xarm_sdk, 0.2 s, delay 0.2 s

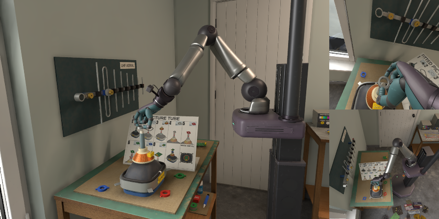R 570 199 285, 19 32 -93, 87 -50 1, 19, tips 17 23 107, 17 68 108, 6 45 66, -10 42 58, -22 41 53. Base. Camera 243 1130 552, 22 -96 -18, -98 -22 -3
arm.set_servo_cartesian([569.6, 198.7, 284.6, 179.6, -21.9, 60.4])
arm.set_gripper_position(166)
arm.move_thumb(17.3, 22.6, 106.9)
arm.move_index(17.2, 68.1, 108.2)
arm.move_middle(6.1, 44.6, 65.7)
arm.move_ring(-10.3, 41.7, 58.2)
arm.move_little(-21.9, 41.1, 52.9)
base.move(0.0, 0.0, 0.0)

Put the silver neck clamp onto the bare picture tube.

arm.set_servo_cartesian([569.0, 196.6, 272.1, 178.7, -21.1, 61.8])
arm.set_gripper_position(131)
arm.move_thumb(16.8, 24.5, 106.1)
arm.move_index(18.0, 63.1, 106.3)
arm.move_middle(6.1, 44.5, 65.3)
arm.move_ring(-10.4, 42.2, 57.6)
arm.move_little(-21.3, 41.1, 52.6)
base.move(0.1, 0.1, 0.0)
